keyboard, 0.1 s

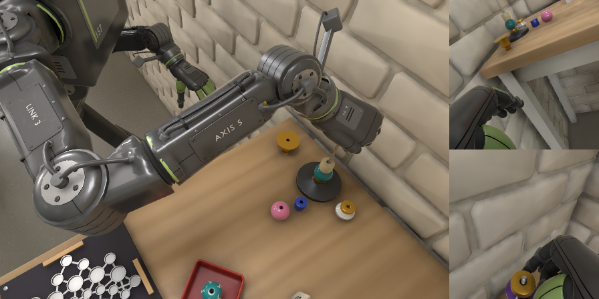R 226 440 352, 22 87 43, 88 1 -47, 21, tips 15 22 125, 15 72 125, 7 44 65, -10 42 57, -22 41 52. L -79 690 618, 13 95 -30, -82 27 50, 96, tips 15 12 123, 21 -106 124, 4 -106 125, -13 -107 122, -28 -104 102. Base. Camera 1553, 1 83 56, 100 -1 0

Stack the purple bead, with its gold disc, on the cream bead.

R> f20 x15
